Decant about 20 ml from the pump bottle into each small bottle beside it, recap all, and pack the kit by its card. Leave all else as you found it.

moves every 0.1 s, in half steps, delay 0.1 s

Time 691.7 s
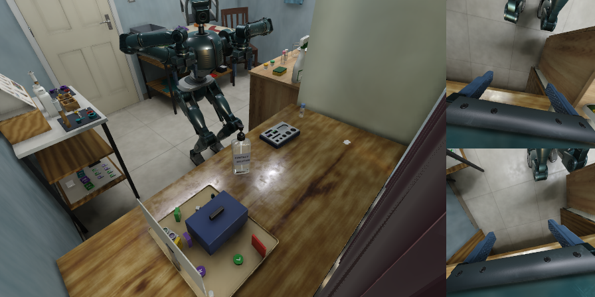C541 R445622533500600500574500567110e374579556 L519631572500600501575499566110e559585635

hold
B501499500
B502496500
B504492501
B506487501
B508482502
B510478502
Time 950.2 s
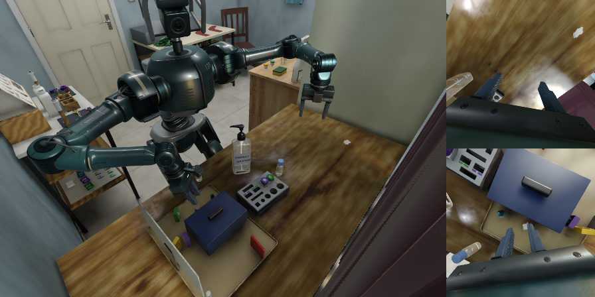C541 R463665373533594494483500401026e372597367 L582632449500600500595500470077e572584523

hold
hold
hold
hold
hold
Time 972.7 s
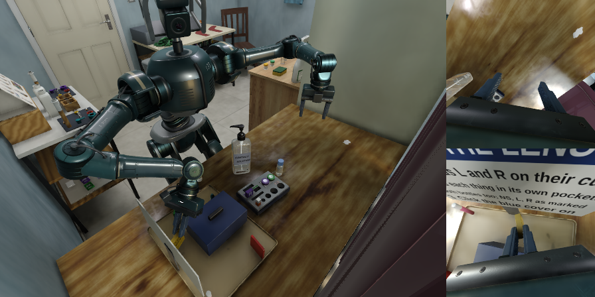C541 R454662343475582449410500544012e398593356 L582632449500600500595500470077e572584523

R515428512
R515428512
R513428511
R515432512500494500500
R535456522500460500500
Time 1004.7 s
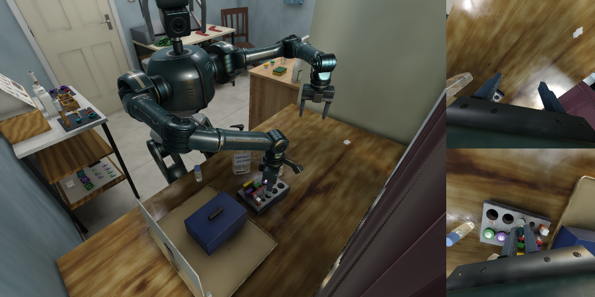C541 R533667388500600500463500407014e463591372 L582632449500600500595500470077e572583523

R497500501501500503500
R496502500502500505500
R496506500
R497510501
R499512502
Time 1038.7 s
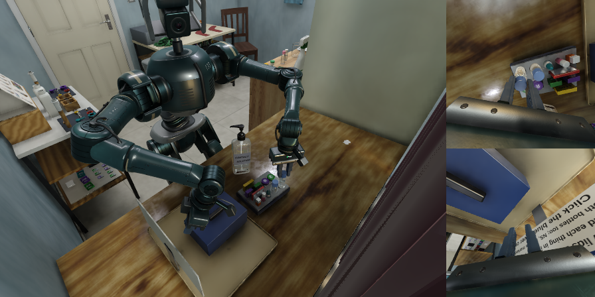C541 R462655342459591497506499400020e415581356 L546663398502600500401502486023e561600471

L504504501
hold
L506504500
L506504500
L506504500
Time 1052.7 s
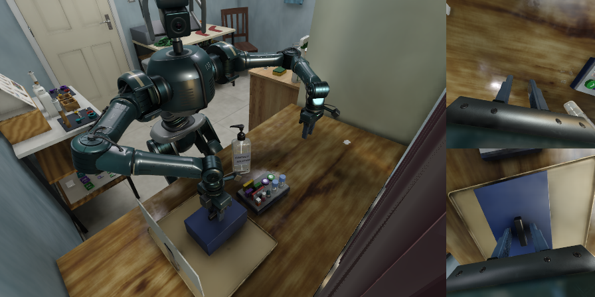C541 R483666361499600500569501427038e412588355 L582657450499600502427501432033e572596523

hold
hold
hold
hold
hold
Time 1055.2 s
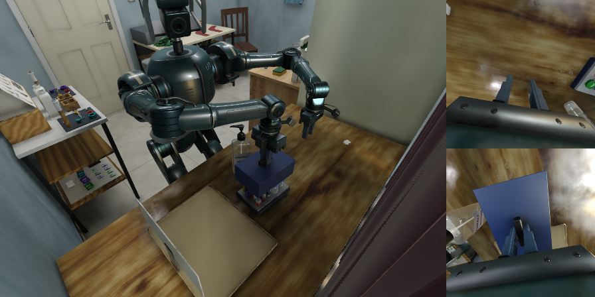C541 R529643397499600500562500421013e459578371 L582657450499600502427501432033e572596523

R499552497e505522498
R498554499e508520501
R500554500e506526500
R500548500e504526500
R498530499
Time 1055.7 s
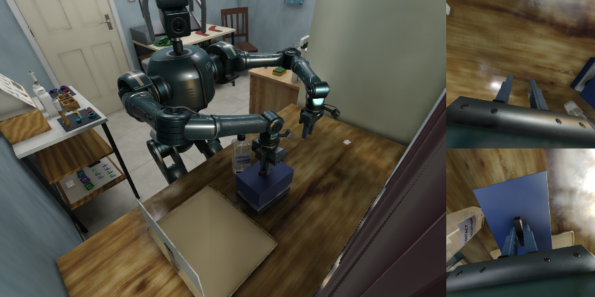C541 R529657397500600500561500421013e461585371 L582657450499600502427501432033e572596523

hold
hold
hold
hold
hold
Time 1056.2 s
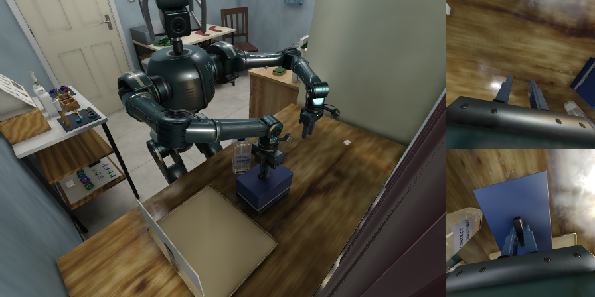C541 R529658397500600500561500421013e461585371 L582657450499600502427501432033e572596523

R500500500
R500502500500498500500
R500506500
R500510500
R500510500
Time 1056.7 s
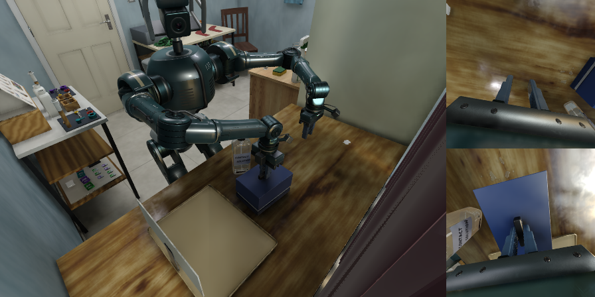C541 R529660397500600500562500422013e461586371 L582657450499600502427501432033e572596523

R499510502
R499510502
R500510500
R500508500
hold
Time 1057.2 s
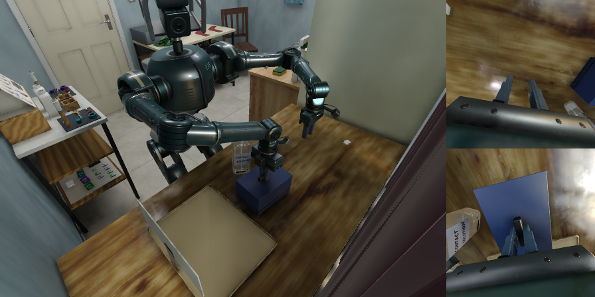C541 R529662397500600500562500422013e461587371 L582657450499600502427501432033e572596523

hold
hold
R500504500
R500510500
R500516500
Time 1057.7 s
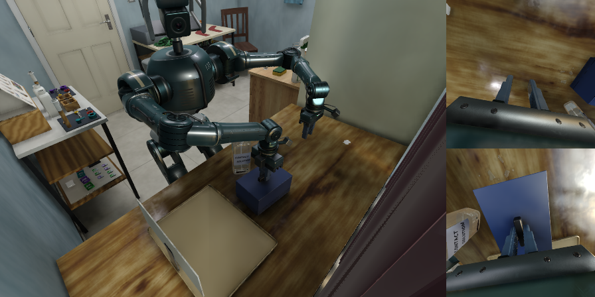C541 R529662397500600500562501422013e461587371 L582656450499600502427501432033e572596523

R500520500
R500526500
R500532500
R500536500
R497538501
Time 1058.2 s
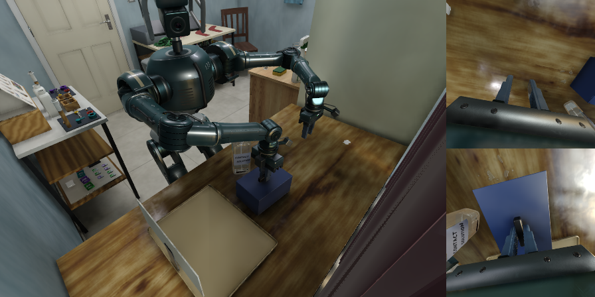C541 R529662397500600500562500421013e461588371 L581656450500600502427501432033e572596523

hold
R497540501
hold
hold
hold
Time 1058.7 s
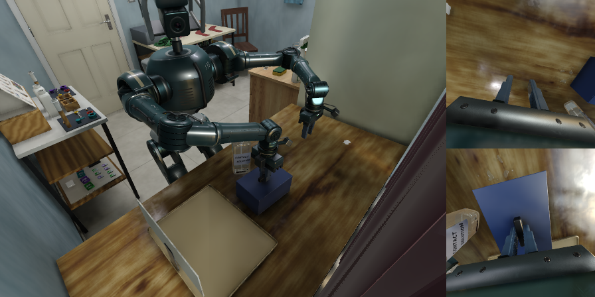C541 R529662397500600500562500421013e461588371 L581656450500600502427501432033e572596523

hold
hold
hold
R499530502
R499522502501500503527
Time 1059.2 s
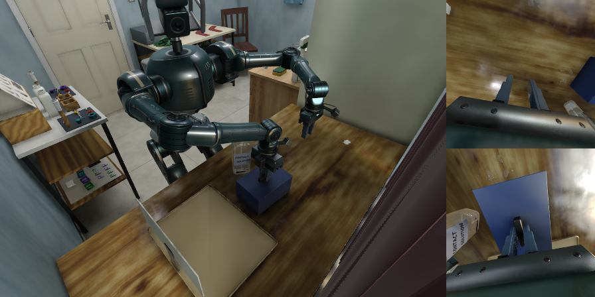C541 R529662397500600500562500421014e461588371 L581656450500600502427501432033e572596523

R499520502
hold
hold
R491518512
hold
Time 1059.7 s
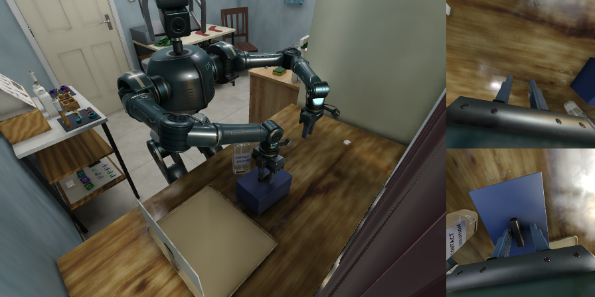C541 R530662396501600500561500421039e461588371 L582656450499600502427501432033e573596523

R492514510
R492490510
R490462509501498503506
R490436503
R483432506500500500514
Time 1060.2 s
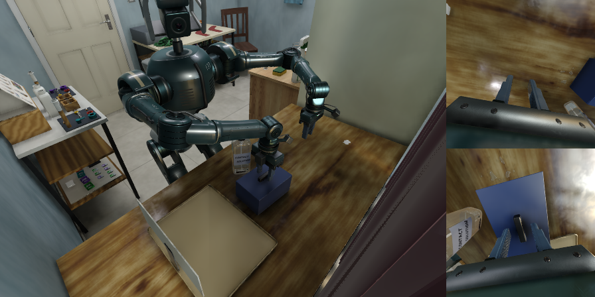C541 R527654397500600500562500422050e460584370 L582656450499600502427501432033e572596523

R473440509
R466448511500500500515
R462454511
R461456513500500500513
R461456513
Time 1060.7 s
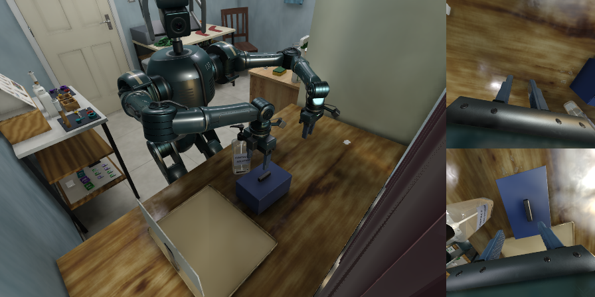C541 R519641400500600500562500422078e452576367 L582656450499600502427501432033e572596523

R466462511
R480476507
R493492502
hold
hold
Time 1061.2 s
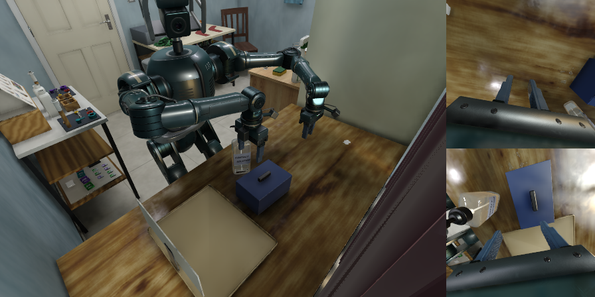C541 R514636401500600500562500422080e449573366 L582657450499600502427501432033e572596523

hold
hold
hold
hold
hold
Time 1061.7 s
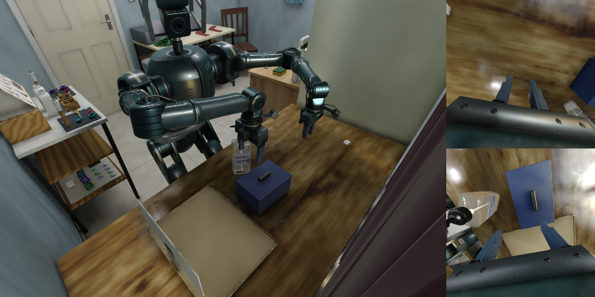C541 R514636401500600500562500422080e449573366 L582657450499600502427501432033e572596523

hold
hold
hold
hold
hold
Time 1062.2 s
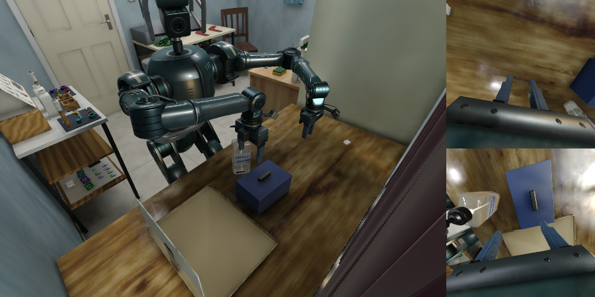C541 R514636401500600500562500422080e449573366 L582657450499600502427501432033e572596523

hold
hold
hold
hold
hold
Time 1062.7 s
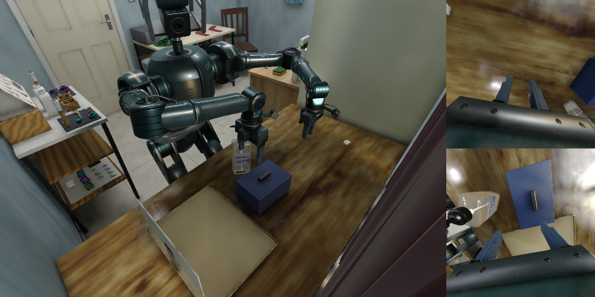C541 R514636401500600500562500422080e449573366 L582657450499600502427501432033e572596523

done
